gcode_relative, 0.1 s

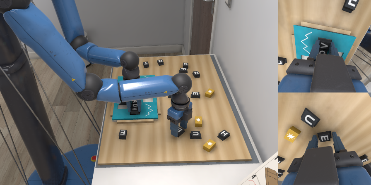R 553 -170 815, 0 0 -100, -69 -72 0, 49. L 373 -48 831, 2 -13 -99, -100 0 -2, 33. Base. Camera 443 -947 1590, -4 80 -60, 100 1 -6

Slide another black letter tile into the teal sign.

T1 G91 G1 X0.0 Y0.0 Z0.0 A0.0 B0.0 C0.0 S25.9
T2 G91 G1 X1.3 Y-0.9 Z-2.3 A2.1 B0.0 C0.0 S23.1
